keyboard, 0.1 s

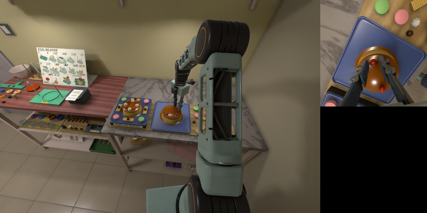R 112 607 583, 0 100 -1, 60 -1 -80, 30. Base. Camera 694, 0 73 69, 100 0 0

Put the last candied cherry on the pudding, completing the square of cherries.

> d5 r9 w1
